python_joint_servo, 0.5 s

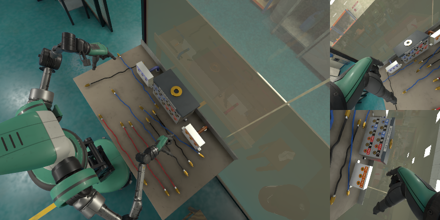R joints 35 68 -31 129 28 -60 -14, 527 -282 272, 64 -53 -55, 64 77 0, 72, tips 15 -12 123, 15 106 124, 6 44 75, -10 40 66, -21 39 60. L joints 108 51 -51 101 80 -114 44, 429 230 533, 0 0 -100, -100 0 0, 72, tips 15 12 123, 15 -106 124, 6 -43 74, -10 -40 66, -21 -39 59. Torso joints 337. Base. Camera 296 -366 1354, 28 25 -93, 81 -57 9
right.servo_j([0.603, 1.185, -0.541, 2.250, 0.495, -1.054, -0.245])
right.gripper.move(0.072)
right.move_thumb(0.015, -0.012, 0.123)
right.move_index(0.015, 0.106, 0.124)
right.move_middle(0.006, 0.044, 0.075)
right.move_ring(-0.010, 0.040, 0.066)
right.move_little(-0.021, 0.039, 0.060)
left.servo_j([1.881, 0.885, -0.884, 1.768, 1.401, -1.992, 0.765])
left.gripper.move(0.072)
left.move_thumb(0.015, 0.012, 0.123)
left.move_index(0.015, -0.106, 0.124)
left.move_middle(0.006, -0.043, 0.074)
left.move_ring(-0.010, -0.040, 0.066)
left.move_little(-0.021, -0.039, 0.059)
torso.move(0.337)
base.move(0.000, 0.000, 0.000)

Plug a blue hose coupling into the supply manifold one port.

right.servo_j([0.600, 1.184, -0.543, 2.252, 0.521, -1.093, -0.227])
right.move_ring(-0.010, 0.040, 0.067)
right.move_little(-0.021, 0.039, 0.059)
left.move_middle(0.006, -0.043, 0.075)
